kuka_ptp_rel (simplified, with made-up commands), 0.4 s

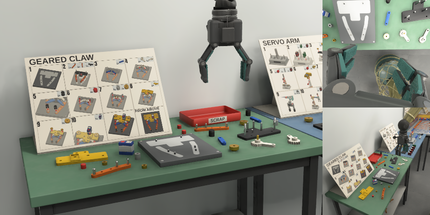R joints 154 -3 11 114 -2 -39 61, 655 -110 982, 0 1 -100, -75 -67 -1, 92. Torso joints 566. Base. Camera 55 869 1188, 62 -74 -24, -77 -63 -4

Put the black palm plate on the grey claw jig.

PTP_REL {A1 -5.69, A2 0.52, A3 -10.61, A4 0.59, A5 7.39, A6 6.08, A7 10.40}
